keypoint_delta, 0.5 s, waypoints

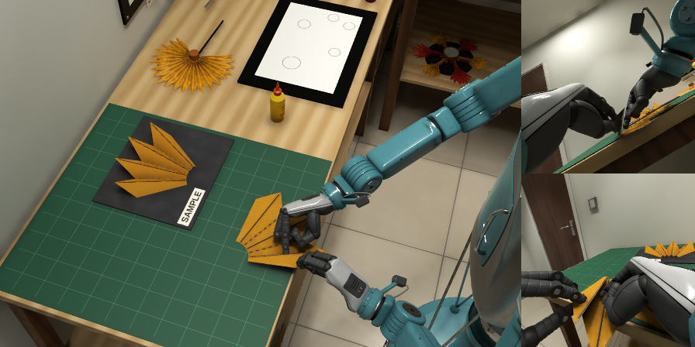R 46 1182 689, -30 57 -76, -95 -21 21, 0, tips 21 44 80, 17 50 125, 6 43 74. L 81 1164 650, -73 44 53, 45 89 -13, 0, tips 14 -41 124, 24 -52 125, 5 -53 124. Base. Camera 1196, -1 80 60, 100 1 0

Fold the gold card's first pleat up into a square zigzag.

R502499517t500500500i500497499m500500500 L507505517491509478489501484t502477489i498509496m500511495 B500500500
